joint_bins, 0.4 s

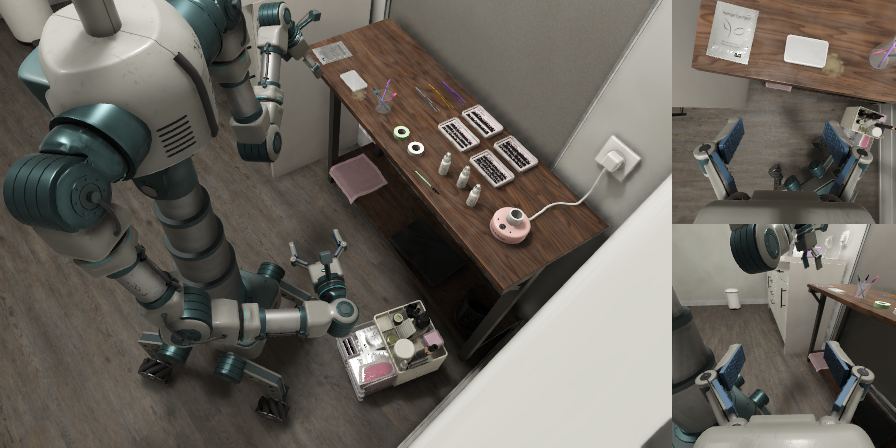R joints 15 4 -31 65 96 -96 70, 284 71 789, -56 83 -7, 82 56 8, 96. L joints 13 -7 95 132 7 -103 141, 102 583 858, 27 38 -88, 82 -58 1, 96. Torso joints 411. Base. Camera 481 -499 1772, -13 53 -84, 96 29 3

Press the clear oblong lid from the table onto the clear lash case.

128 129 128 129 128 128 128 255 128 127 128 130 128 128 128 255 128 138 194 111
